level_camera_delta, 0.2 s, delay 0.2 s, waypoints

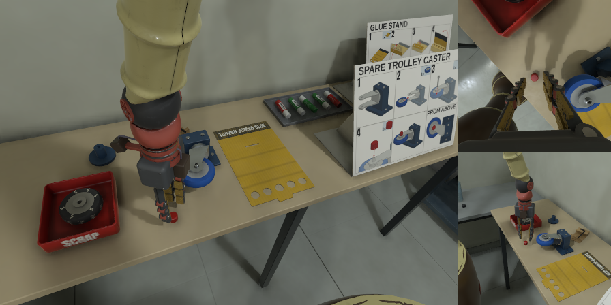R -99 506 319, 0 100 0, 22 0 98, 40. Base. Camera 562, 4 72 69, 100 -6 0

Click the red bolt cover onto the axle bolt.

R502536500500500500492 B500499500
